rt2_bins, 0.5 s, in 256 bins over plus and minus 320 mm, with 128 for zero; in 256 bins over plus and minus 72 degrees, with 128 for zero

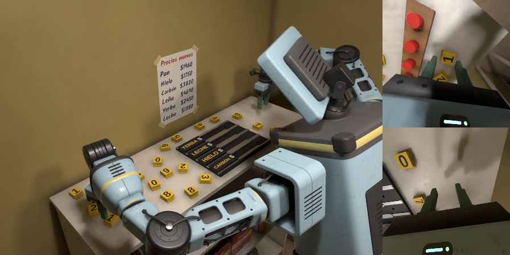R 571 -246 62, 1 1 -100, 20 -98 0, 44. L 388 608 47, -1 -1 -100, -41 91 0, 44. Base. Camera -335 820 766, 70 -50 -52, -59 -81 -1

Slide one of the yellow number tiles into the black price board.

0 128 128 128 128 128 128 153 128 128 127 128 128 128 152 128 128 128
